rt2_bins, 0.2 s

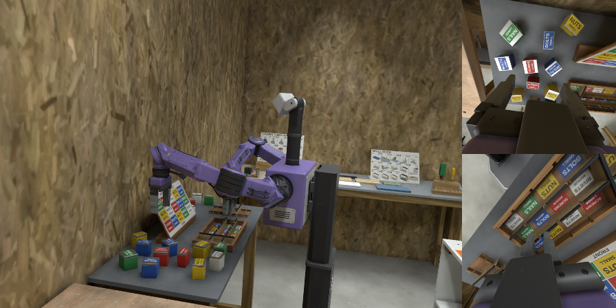R 351 -18 101, 1 1 -100, 44 90 1, 20. L 480 412 220, 0 0 -100, 6 -100 0, 94. Base. Camera -260 1718 682, 33 -93 -16, -94 -34 5

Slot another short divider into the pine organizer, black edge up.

0 133 86 128 128 128 93 200 128 128 128 128 128 128 0 128 128 128
